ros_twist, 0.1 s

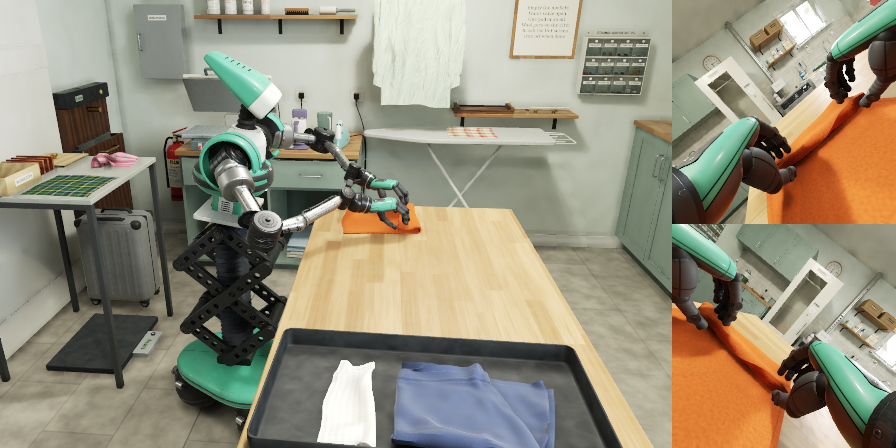R 603 -96 178, 52 16 -84, 80 26 55, 23, tips 15 29 124, 21 67 125, 4 67 125, -13 67 122, -28 66 110. L 602 59 180, 53 -17 -83, -79 26 -55, 20, tips 15 -29 124, 21 -64 126, 3 -64 125, -13 -63 122, -28 -68 110. Base. Camera 605 -1904 879, -11 92 -37, 99 12 0

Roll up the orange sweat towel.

right_twist: {linear: {x: -0.022, y: -0.006, z: -0.002}, angular: {x: -0.13, y: 0.41, z: 0.07}}
right_gripper: {position: 0.031}
right_thumb: {thumb_x: 0.000, thumb_y: 0.000, thumb_z: 0.000}
right_index: {index_x: 0.000, index_y: 0.000, index_z: 0.000}
right_middle: {middle_x: 0.000, middle_y: 0.000, middle_z: 0.000}
right_ring: {ring_x: 0.000, ring_y: 0.000, ring_z: 0.000}
right_little: {little_x: 0.010, little_y: 0.003, little_z: 0.000}
left_twist: {linear: {x: -0.020, y: 0.009, z: 0.003}, angular: {x: 0.14, y: 0.37, z: -0.06}}
left_gripper: {position: 0.032}
left_thumb: {thumb_x: 0.000, thumb_y: 0.000, thumb_z: 0.000}
left_index: {index_x: 0.000, index_y: 0.013, index_z: 0.002}
left_middle: {middle_x: 0.000, middle_y: 0.000, middle_z: 0.000}
left_ring: {ring_x: -0.002, ring_y: -0.019, ring_z: 0.002}
left_little: {little_x: 0.000, little_y: 0.000, little_z: 0.000}
cmd_vel: {linear: {x: 0.000, y: 0.000}, angular: {z: 0.00}}
